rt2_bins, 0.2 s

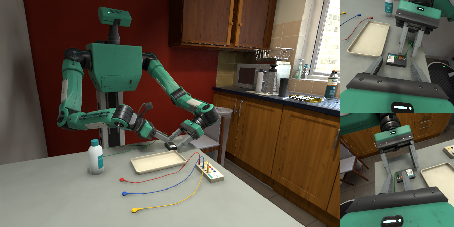R 716 -1 859, 24 81 -53, 96 -28 0, 28. L 744 32 843, -13 -83 -54, -99 16 -1, 82. Camera 1370 -410 1177, -81 53 -26, 55 84 2

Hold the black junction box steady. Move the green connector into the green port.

0 130 132 126 128 128 128 191 127 125 127 128 128 128 65
